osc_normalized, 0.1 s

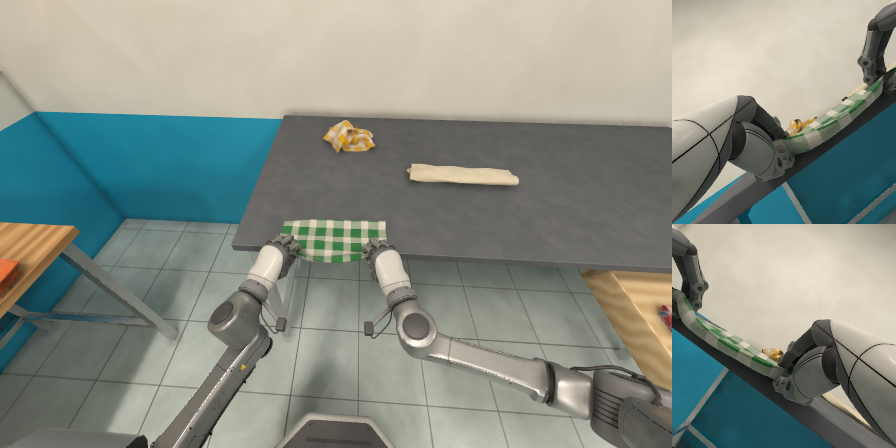R 547 -60 811, 75 24 -62, 59 19 79, 1, tips 18 44 133, 24 60 135, 7 61 135, -11 58 132. L 546 136 808, 74 -24 -62, -59 19 -78, 0, tips 18 -45 132, 24 -61 135, 6 -62 134, -12 -60 132. Base. Head 3 48. Camera 131 4 1387, 67 4 -74, 5 -100 0

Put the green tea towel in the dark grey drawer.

[-0.023, 0.004, 0.034, -0.009, 0.043, 0.002, 1.00, 0.000, 0.000, 0.000, 0.000, 0.000, 0.000, 0.000, 0.000, 0.000, 0.000, 0.000, 0.000, -0.022, 0.004, 0.032, 0.001, 0.039, 0.004, 1.00, 0.000, 0.000, 0.000, 0.000, 0.000, 0.000, 0.000, 0.000, 0.000, 0.000, 0.000, 0.000, 0.000, 0.000, 0.000, 0.000, 0.000]
